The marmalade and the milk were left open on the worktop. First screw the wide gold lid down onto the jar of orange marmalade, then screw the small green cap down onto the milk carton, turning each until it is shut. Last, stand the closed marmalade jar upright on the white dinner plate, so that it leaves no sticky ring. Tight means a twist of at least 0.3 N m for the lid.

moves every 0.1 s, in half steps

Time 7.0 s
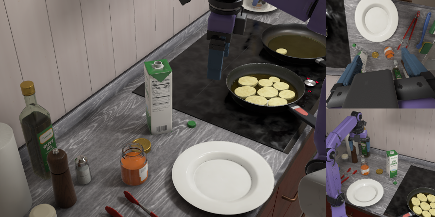C537 R528628458496600499473498404094e581593421

hold
R495506503502486504500
R485516509507462508500
R476524514513440513500
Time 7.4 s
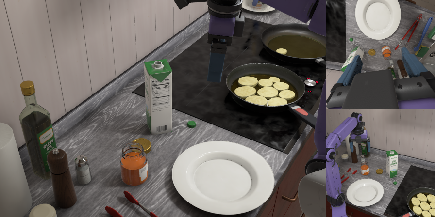C537 R525631460492600502492501400094e582593420

R471530518518422516500
R468536521522412514500
R467538523526408513500
R464538523530404511500
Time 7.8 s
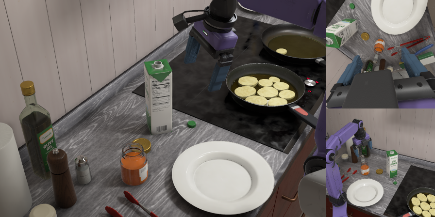C537 R518639465478597509555520419094e585593420

R464538523534404509500
R466538521535406504500
R467536520534408499500
R468538521535408494500
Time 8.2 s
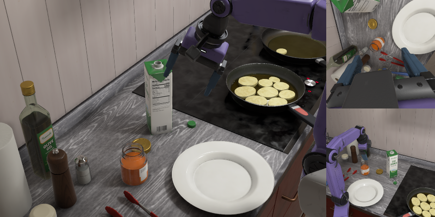C537 R511647469468594514592534482094e585593423

R468540521536406490500
R468540521535406487500
R468540521535408487500
R468540521534408486500
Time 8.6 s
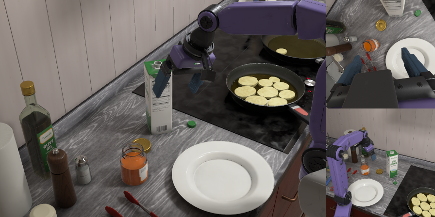C537 R503656474466593516581520556094e581593430

R468540521534408486500
R468538521535408484500
R471540521535406484500
R470540519534406483500
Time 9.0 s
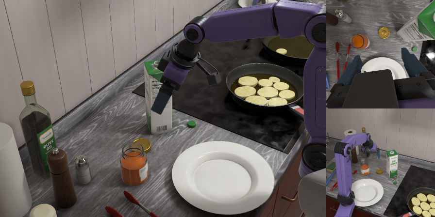C537 R497666479466593516524492597094e574594438

R470540519532408482500
R471540521529406479500
R471540521527406478500
R472540519524406476500
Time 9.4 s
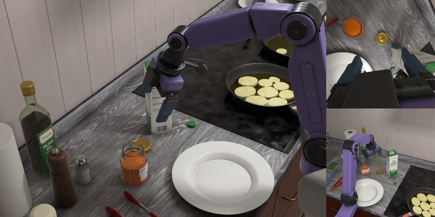C537 R490675483471595513453474584094e565597447

R474540517520406475500
R474542517514406473500
R475540516511406470500
R475538516507406472500
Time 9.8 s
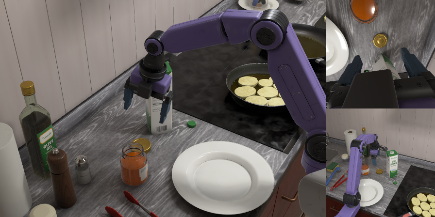C537 R484684487486599507405484528094e553605456

R478538516501408476500
R480534515497420478500
R484526510496434482500
R489518507497458490500
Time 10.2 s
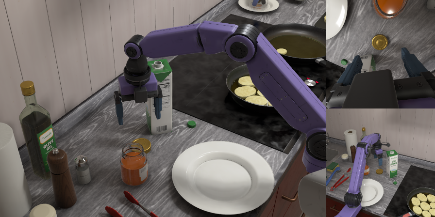C537 R480690490499600500404500472094e541616463

R495508503498484496500
R499500502500496500500
hold
R500500500500500500484
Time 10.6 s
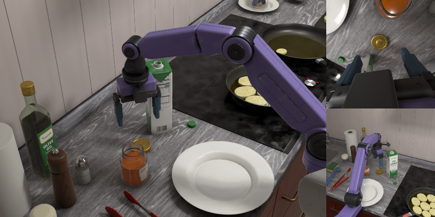C537 R480691490500600500405500468094e540618464

R500516500
R500542500
R500566503
R501582506
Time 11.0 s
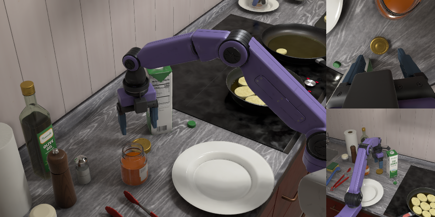C537 R480702491501600500405500468078e538621465

R503582505
R503572505
R502554504
R502536501
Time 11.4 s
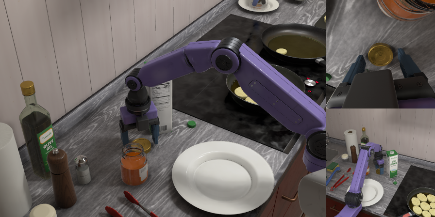C537 R480716491501600500405500468078e535627467

R502518501
hold
R500500500
R500498500500500500460
R500500500500500500460
R500500500500500500460
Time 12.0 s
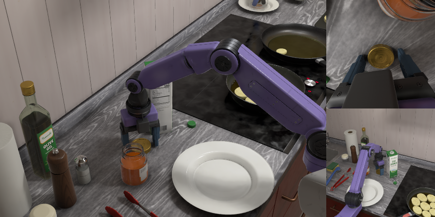C537 R481718492500600500405500468078e534627467

hold
R500500500500500500460
R500500500500500500490
R500500500500500500490
R500500500500500500490
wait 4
R498474499
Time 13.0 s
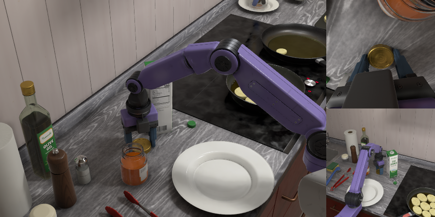C537 R481718492500600500405500468059e534627467

R498448496
R497426495
R496414492
R495414483500492500500
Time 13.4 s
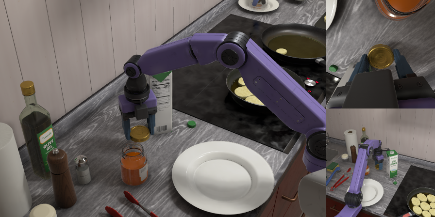C537 R480702490500600500405500468059e538621465

R493420469500480500500
R495434448500466500500
R494450429500452500500
R493470418500442500500
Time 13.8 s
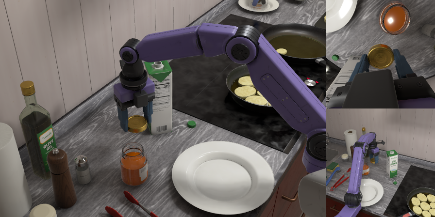C537 R479687480500600500416500446059e541615458

R494484414498438499500
R495492425498446499500
R496498441500458500500
R497500468500476500500
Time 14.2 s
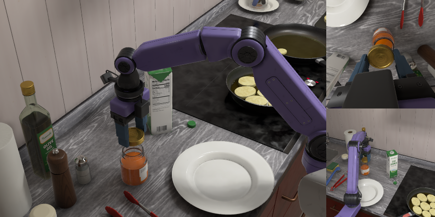C537 R477685463500600500445500417059e542612450

hold
hold
hold
hold
R500512500500490500500
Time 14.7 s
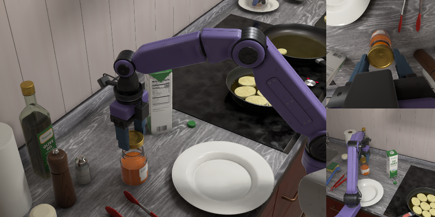C537 R477685462500600500448500415059e542612449

R500524500500480500500
R500526500500486500500
R500520500
R500514500
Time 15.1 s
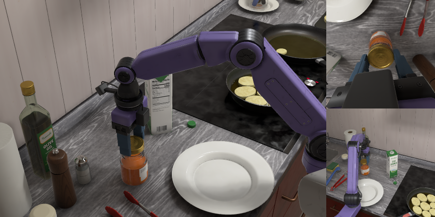C537 R477690462500600500456500410059e541613450

R499512502
R500510500
R500508500
hold
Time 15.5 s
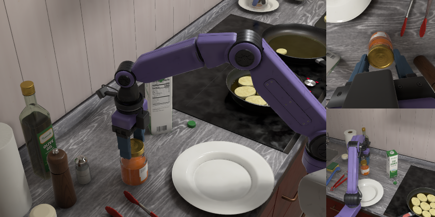C537 R477692462500600500456500410059e540613450

R500502500
hold
hold
R500510500
R500518500500502500500
